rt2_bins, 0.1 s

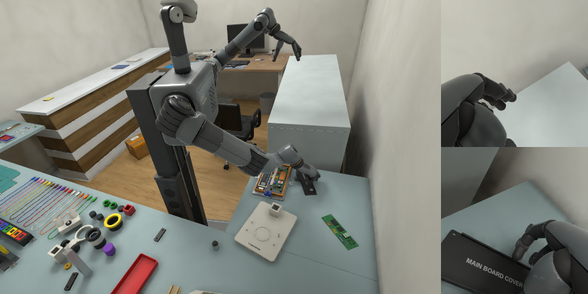R 541 102 6, -3 1 -100, 100 -1 -3, 30, tips 16 15 111, 27 78 111, 6 45 63, -13 42 57. L 427 456 525, 0 0 -100, -100 0 0, 96, tips 17 13 122, 29 -106 123, 6 -107 125, -18 -107 121. Base. Camera 386 -788 877, -24 78 -58, 97 20 -12

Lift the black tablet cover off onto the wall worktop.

0 128 128 128 128 128 128 216 128 128 128 128 128 128 128 128 128 128 128 128 128 128 128 128 128 128 0 128 128 128 128 128 128 128 128 128 128 128 128 128 128 128
